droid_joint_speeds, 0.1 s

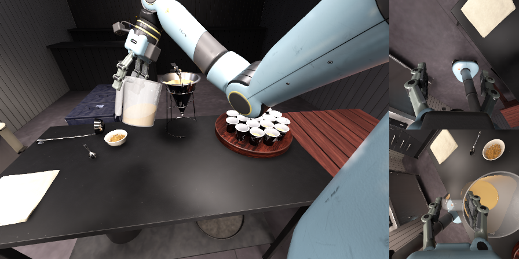R joints 34 27 89 -121 106 1, 545 -296 342, 21 51 -83, 27 -85 -45, 52. L joints 54 0 62 0 -115 0, 615 241 318, 0 0 -100, 0 -100 0, 104. Torso joints 675. Camera 124 -70 511, 49 -64 -59, -79 -61 0

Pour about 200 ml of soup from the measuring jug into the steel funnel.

[0.08, 0.06, -0.05, 0.04, -0.27, 0.65, 0.60, 0.01, 0.00, -0.02, 0.00, 0.01, 0.00, 0.00, 0.000]
